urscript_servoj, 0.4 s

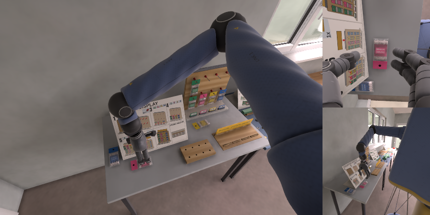R joints 97 7 -115 122 -74 -10 16, 522 53 902, 10 -10 -99, -99 -15 -8, 69, tips 0 -47 177, 15 45 178, -15 45 178. Torso joints 778. Base. Camera 139 -9 1596, 71 -5 -71, -8 -100 0
servoj([1.6924, 0.1180, -2.0057, 2.1368, -1.2864, -0.1678, 0.2720])
rq_move(140)
set_thumb([0.000, -0.047, 0.177])
set_index([0.015, 0.045, 0.178])
set_middle([-0.015, 0.045, 0.178])
set_torso([0.778])
set_base([0.000, 0.000, 0.0000])

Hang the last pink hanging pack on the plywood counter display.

servoj([1.6592, 0.0785, -2.0391, 2.0743, -1.2397, -0.1248, 0.1809])
set_thumb([0.000, -0.046, 0.177])
set_base([0.000, 0.000, -0.0004])
